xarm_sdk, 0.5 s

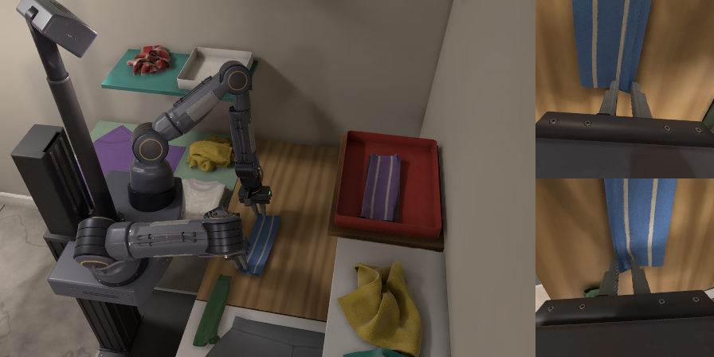R 368 43 782, 28 -2 -96, 96 -5 28, 18. L 391 280 781, 17 -1 -99, -98 6 -17, 18. Base. Camera 647 -918 2154, -13 70 -70, 99 16 -2
right.set_servo_cartesian([367.8, 42.7, 782.4, 163.7, 0.1, 86.8])
right.set_gripper_position(136)
left.set_servo_cartesian([391.2, 279.9, 781.5, -170.2, 0.1, -93.2])
left.set_gripper_position(139)
base.move(0.0, 0.0, 0.0)

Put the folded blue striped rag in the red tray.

right.set_servo_cartesian([353.8, 44.0, 783.3, 170.7, -0.3, 86.8])
left.set_servo_cartesian([369.7, 280.9, 782.2, -175.1, -0.1, -93.4])
base.move(0.2, 0.0, 0.0)
